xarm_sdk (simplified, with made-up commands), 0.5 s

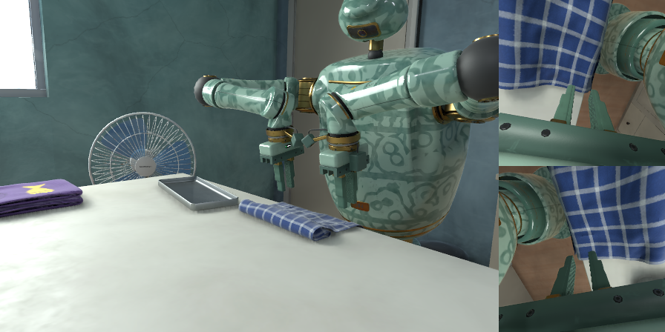R 340 -102 60, -17 0 -98, 98 1 -17, 22. L 339 95 62, -17 -1 -98, -98 -2 17, 22. Base. Camera 1022 625 288, -60 -78 -18, -79 61 1
right.set_servo_cartesian([340.4, -101.6, 60.2, -170.0, -0.2, 90.5])
right.set_gripper_position(166)
left.set_servo_cartesian([338.9, 95.0, 62.2, 169.9, -0.1, -88.9])
left.set_gripper_position(174)
base.move(0.0, 0.0, 0.0)

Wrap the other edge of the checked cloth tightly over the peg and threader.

right.set_servo_cartesian([378.8, -66.3, 65.1, -173.5, 0.0, 90.6])
right.set_gripper_position(497)
left.set_servo_cartesian([399.1, 133.2, 71.7, 173.6, -0.1, -89.0])
base.move(0.1, 0.1, 0.0)
